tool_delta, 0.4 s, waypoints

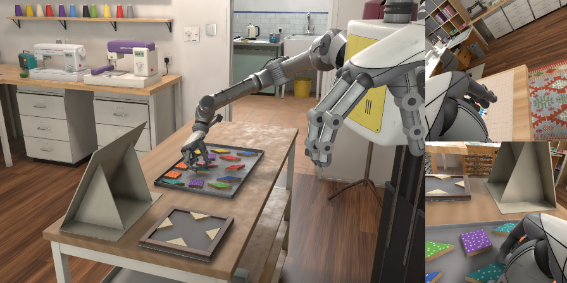R -48 619 1385, 29 88 -37, -78 0 -62, 15, tips 16 28 122, 18 72 123, 7 47 74, -11 44 66. L 179 169 442, 0 100 0, 99 0 14, 104, tips 9 10 133, 25 -112 135, 7 -113 135, -11 -113 131. Base. Camera 651, 0 35 94, 100 0 0

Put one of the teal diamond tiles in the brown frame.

R565516517514500474485t500504499i500497499m500500500r500500499 L499500500 B500500500
